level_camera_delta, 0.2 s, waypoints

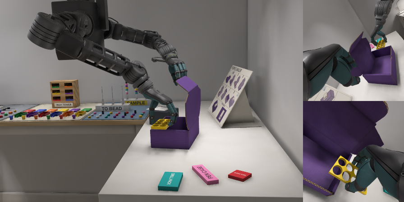R 30 308 1302, -1 100 0, 96 1 -28, 54, tips 14 11 124, 21 80 125, 4 80 125, -13 80 122. L 117 195 1651, 12 91 -40, -27 42 87, 29, tips 15 -25 125, 21 -69 125, 4 -68 125, -13 -69 121. Base. Camera 422, -1 17 99, 100 5 0

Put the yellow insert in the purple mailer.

R526504555500496500485t500515499i500491499m500495499r500499500 L500500501500500500501t500500500m499500499r500500500 B500500500
